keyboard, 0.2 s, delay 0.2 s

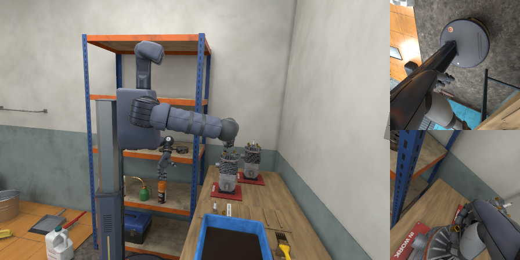R 210 346 1169, 0 100 0, 19 0 98, 8, tips 18 30 106, 18 63 107, 7 43 73, -9 40 63, -22 39 58. L -134 483 1114, 42 40 -81, 60 -80 -9, 96, tips 15 12 123, 21 -106 124, 4 -106 125, -13 -107 122, -28 -104 102. Base. Camera 602, 1 18 98, 100 -5 0

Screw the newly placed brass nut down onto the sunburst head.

R> a1 q7 x4 thumb 0 0 -1 index -1 -1 -1 ring -1 0 -1
